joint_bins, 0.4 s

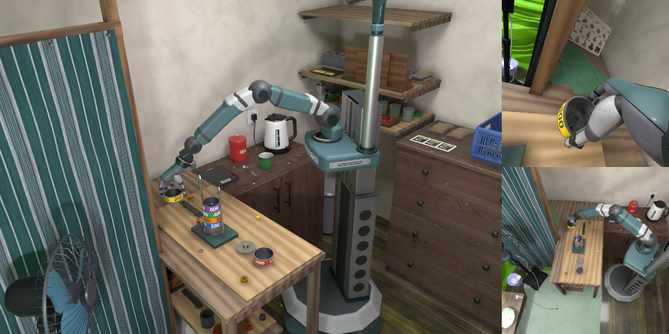R joints -5 58 71 14 8, 779 89 185, 1 8 -100, 100 -1 0, 51, tips 15 0 125, 15 87 126, 6 45 63. Torso joints 792. Base. Camera 659 1692 1116, -13 -88 -46, -98 17 -5

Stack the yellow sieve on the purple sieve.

110 94 176 114 136 95 128 128 128 128 128 128 128 128 128 128 128 128 128
